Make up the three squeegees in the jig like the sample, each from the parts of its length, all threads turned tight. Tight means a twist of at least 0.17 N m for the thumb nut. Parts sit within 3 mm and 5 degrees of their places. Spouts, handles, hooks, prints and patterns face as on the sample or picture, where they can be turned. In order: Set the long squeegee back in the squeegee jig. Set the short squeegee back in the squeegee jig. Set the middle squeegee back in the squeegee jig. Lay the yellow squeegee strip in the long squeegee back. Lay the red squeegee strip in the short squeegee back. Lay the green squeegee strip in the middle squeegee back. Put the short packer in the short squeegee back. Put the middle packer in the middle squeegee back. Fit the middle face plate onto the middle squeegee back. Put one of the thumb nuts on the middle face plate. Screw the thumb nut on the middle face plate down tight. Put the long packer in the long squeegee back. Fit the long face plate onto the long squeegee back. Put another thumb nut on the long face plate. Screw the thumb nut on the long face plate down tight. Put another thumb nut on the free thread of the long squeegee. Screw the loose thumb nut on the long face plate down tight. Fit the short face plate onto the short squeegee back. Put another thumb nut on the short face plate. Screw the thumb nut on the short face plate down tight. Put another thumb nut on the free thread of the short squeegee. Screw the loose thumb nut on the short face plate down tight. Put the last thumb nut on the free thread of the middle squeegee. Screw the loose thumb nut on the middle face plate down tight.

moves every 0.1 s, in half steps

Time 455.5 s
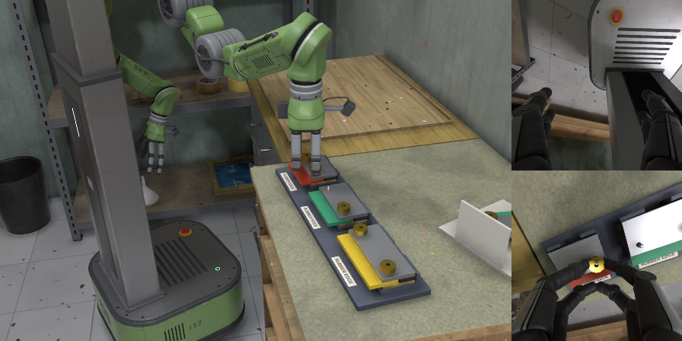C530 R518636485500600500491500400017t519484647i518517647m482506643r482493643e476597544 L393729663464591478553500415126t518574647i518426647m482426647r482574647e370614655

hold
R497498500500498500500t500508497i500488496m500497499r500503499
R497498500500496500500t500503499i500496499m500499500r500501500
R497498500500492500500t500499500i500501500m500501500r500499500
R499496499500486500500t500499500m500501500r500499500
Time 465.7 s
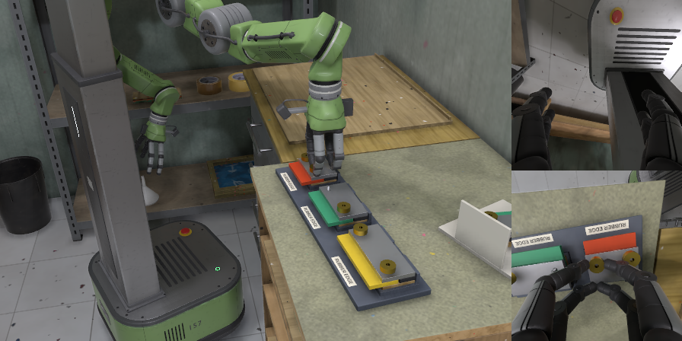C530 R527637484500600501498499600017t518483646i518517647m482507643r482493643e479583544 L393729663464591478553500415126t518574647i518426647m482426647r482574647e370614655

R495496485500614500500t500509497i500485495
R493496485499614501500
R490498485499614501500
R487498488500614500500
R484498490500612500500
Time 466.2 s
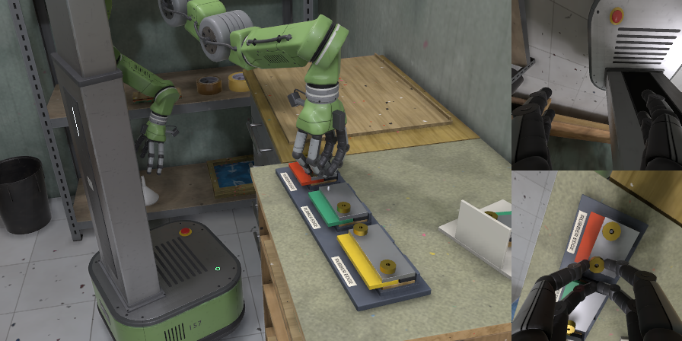C530 R525637480500600500584500554017t518484646i518517647m482506643r482493643e480586541 L393729663464591478553500415126t518574647i518426647m482426647r482574647e370614655

R484498493500612500500
R482498496500614500500
R480498500500614500500
R480498503500614500500
R482498508500614500500
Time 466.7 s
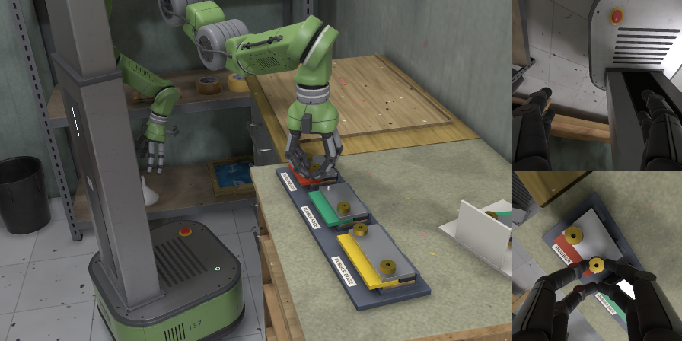C530 R521637480501600500590499457017t518483646i518517647m482506643r482493643e478591541 L393729663464591478553500415126t518574647i518426647m482426647r482574647e370614655

R483498509501614501500
R485498513501612501500
R489498514500612500500
R490498516500610500500
R493498516500592500500
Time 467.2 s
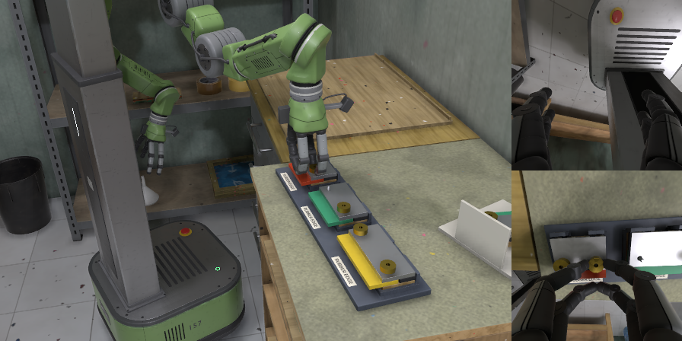C530 R518637483501600500514500401017t518483647i518516647m482506643r482493643e476596544 L393729663464591478553500415126t518574647i518426647m482426647r482574647e370614655

R496498513501566501500
R499500507501536501500
R499500504500514500500
hold
hold
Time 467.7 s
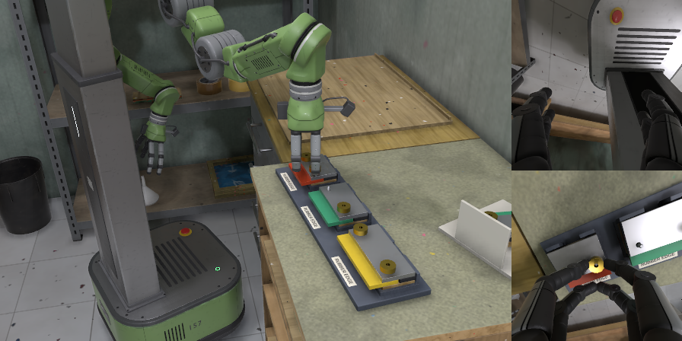C530 R518637484500600500491500400017t518483647i518516647m482506643r482493643e476598544 L393729663464591478553500415126t518574647i518426647m482426647r482574647e370614655

R497498500500498500500t500507497i500489496m500498499r500502499
R497498500500496500500t500503499i500496499m500499500r500501500e501492499
R497498500500492500500t500499500i500501500m500501500r500499500e500490500 Le504498504
R497496500500486500500t500499500i500502500m500501500
R497496497500470500500t500498500i500502500m500502500r500498500
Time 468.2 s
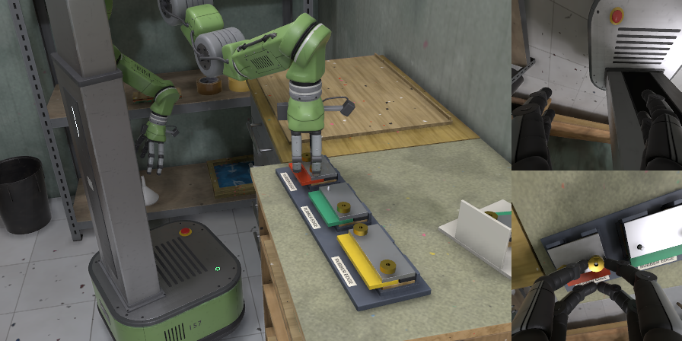C530 R518636484500600500499500400021t518481647i518518647m482508643r482492643e475596544 L393729663464591478553500415126t518574647i518426647m482426647r482574647e371614655

R500494494500450500500t500498500i500502500m500503500r500497500
R503494489500424500500t500497500i500503500m500504500r500496500
R505496486499402499500t500498500
R508498488499390499500m500505501r500495501
R510498490500388500500m500507502r500493502
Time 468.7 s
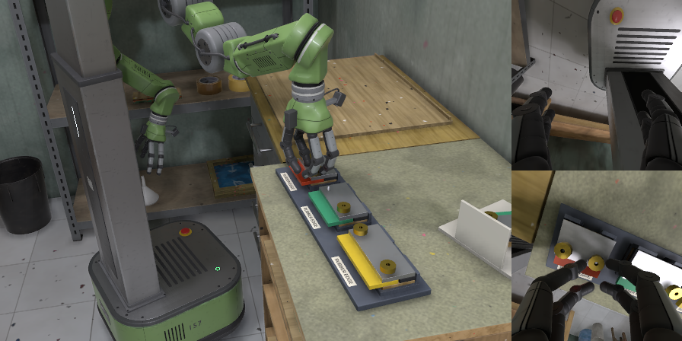C530 R519636481500600500570500429027t518478647i518521647m482513644r482487644e476593543 L393729663464591478553500415126t518574647i518426647m482426647r482574647e371614655

R513496493500388500500t500501500m500508503r500492503
R514496494499388499500
R516498498499388499500m500504502r500496502
R516498501500388500500m500503501r500497501
R516498504500388500500m500502500
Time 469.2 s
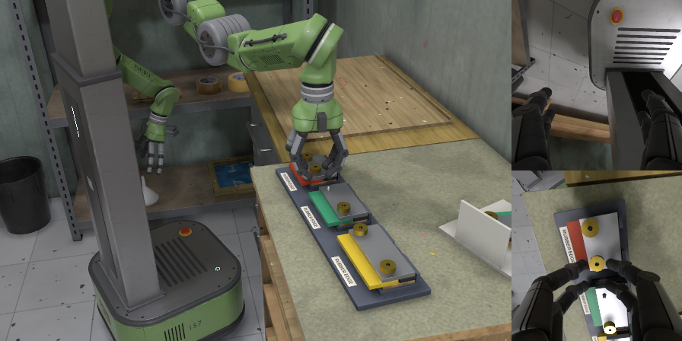C530 R523636480500600501598500520026t518479647i518521647m482520647r482480647e479588541 L393729663464591478553500415126t518574647i518426647m482426647r482574647e371614655

R516498507499388499500e506478503 Le500502500
R514498511499388499500
R509498514500388500500
R507498515500388500500
R506498517499388499500
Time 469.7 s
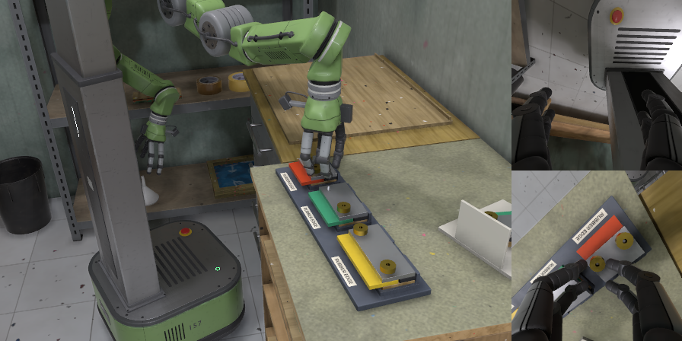C530 R526636482500600500536500593026t518479647i518521647m482521646r482479647e480584542 L393729663464591478553500415126t518574647i518426647m482426647r482574647e371614655

R502500518499388499500
R499498518500388500500
R496500518500388500500
R492500517500392500500
R492502514500410500500
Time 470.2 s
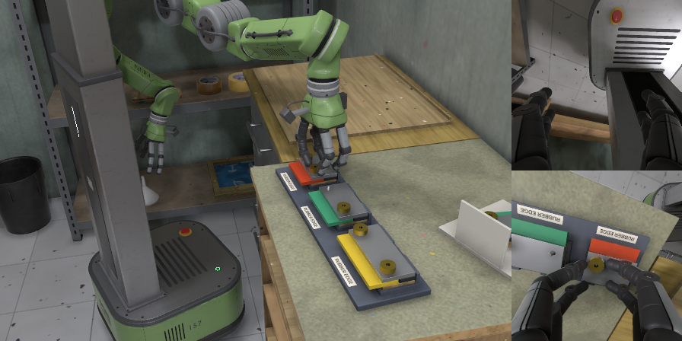C530 R526636487500600500442500582026t518479647i518521647m482521646r482479647e478582546 L393729663464591478553500415126t518574647i518426647m482426647r482574647e371614655

R493502510499434499500
R494502506500464500500
hold
hold
hold
Rt500506500i500494500m500496501r500505500
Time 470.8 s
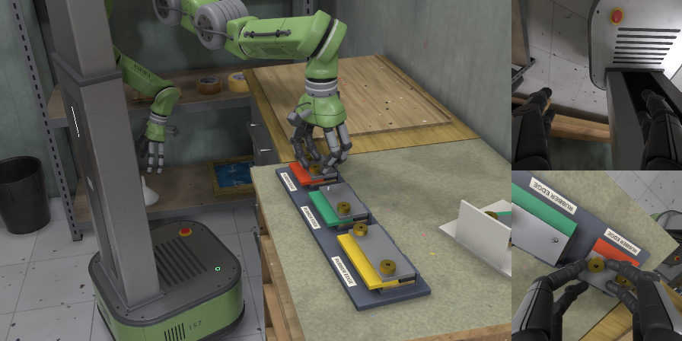C530 R525636487500600500426500567026t518479647i518521647m482521646r482479647e477581547 L393729663464591478553500415126t518574647i518426647m482426647r482574647e371614655

R500498500
R500498500499504499500i500494499m500496500r500505500
R501498501499510499500t500500499i500498500m500494500r500505500
R501498499500528500500t500503499i500495498m500497499r500502499
R504498496500548500500t500507498i500490497m500493498r500506498
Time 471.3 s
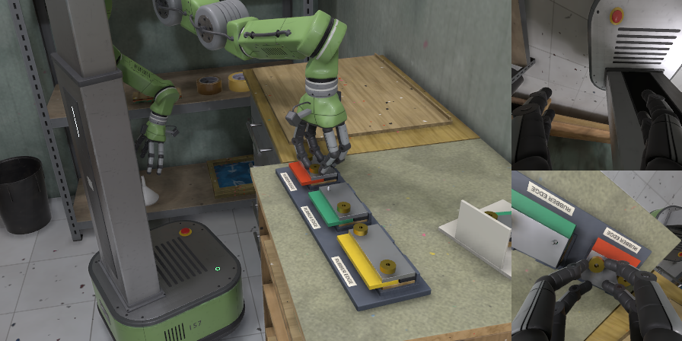C530 R526636487500600500432500573020t518482647i518518647m482515647r482485647e478582547 L393729663464591478553500415126t518574647i518426647m482426647r482574647e371614655

R505498491500578500500t500511496i500486494m500490495r500510495e508502488
R505498489500602500500t500511496i500484494m500489495r500511495e510500487
R504498484500614500500t500511496i500484494
R500498483500618500500r500504499
R495498485500618500500i500484494m500496499
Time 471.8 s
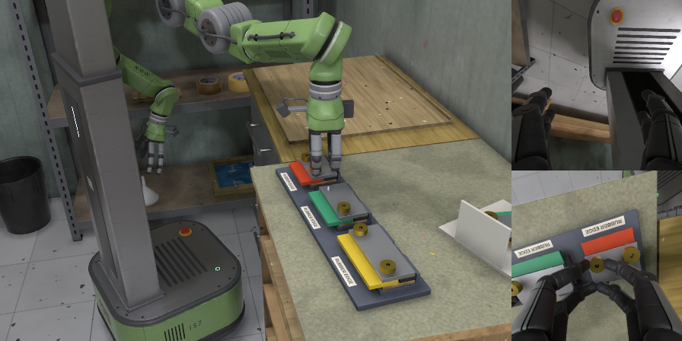C530 R527637483500600500512500599017t518484647i518517647m482506643r482493643e480583544 L393729663464591478553500415126t518574647i518426647m482426647r482574647e370614655

R493498485500618500500
R488498486500618500500
R487498488500618500500
R484498490500618500500
R483498495500620500500
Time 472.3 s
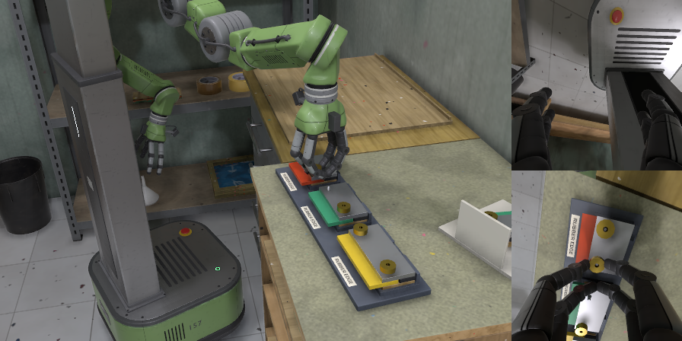C530 R524637480500600500592500538017t518484647i518517647m482506643r482493643e479587541 L393729663464591478553500415126t518574647i518426647m482426647r482574647e370614655

R482498499500618500500
R480498500500618500500
R482498505500618500500
R483498509500620500500
R485498513500620500500
